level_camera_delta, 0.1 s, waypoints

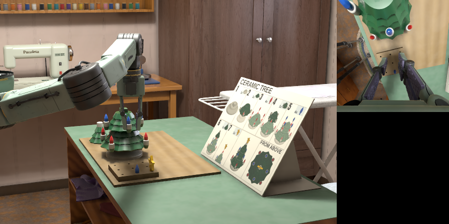R -116 385 1575, 0 100 0, 99 0 10, 28. Base. Camera 535, 0 22 98, 100 0 0

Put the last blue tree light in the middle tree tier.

R506517477500503500500 B500500500
